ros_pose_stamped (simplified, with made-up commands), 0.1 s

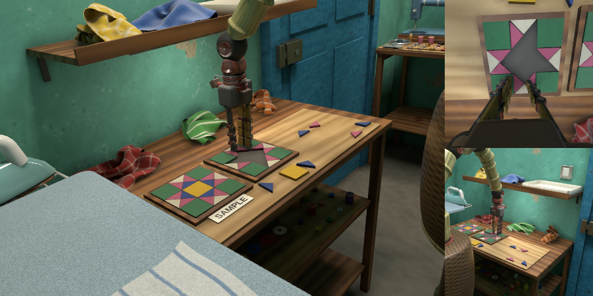R 636 242 804, 0 0 -100, -12 99 0, 35. Camera -150 893 1273, 72 -54 -43, -63 -77 -9
pose: {position: {x: 0.6355, y: 0.2424, z: 0.8037}, orientation: {x: 0.061, y: -0.998, z: 0.000, w: 0.001}}
gripper: {position: 0.0354}

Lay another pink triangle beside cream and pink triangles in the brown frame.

pose: {position: {x: 0.6345, y: 0.2410, z: 0.8126}, orientation: {x: 0.057, y: -0.998, z: 0.001, w: 0.001}}
